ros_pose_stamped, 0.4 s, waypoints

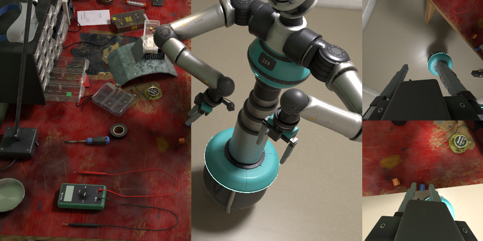R 307 -117 47, 24 -36 -90, -83 -56 1, 34. L 331 230 247, 0 0 -100, 0 -100 0, 80. Camera 1071 483 1274, -47 -39 -79, -72 69 8
right_pose: {position: {x: 0.3070, y: -0.1171, z: 0.0466}, orientation: {x: 0.862, y: -0.456, z: 0.194, w: 0.108}}
right_gripper: {position: 0.0342}
left_pose: {position: {x: 0.3313, y: 0.2298, z: 0.2465}, orientation: {x: 1.000, y: 0.000, z: 0.000, w: 0.002}}
left_gripper: {position: 0.0800}

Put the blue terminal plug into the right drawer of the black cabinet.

right_pose: {position: {x: 0.3069, y: -0.1169, z: 0.0199}, orientation: {x: 0.861, y: -0.458, z: 0.194, w: 0.107}}
left_pose: {position: {x: 0.3315, y: 0.2299, z: 0.2464}, orientation: {x: 1.000, y: 0.000, z: 0.000, w: 0.002}}
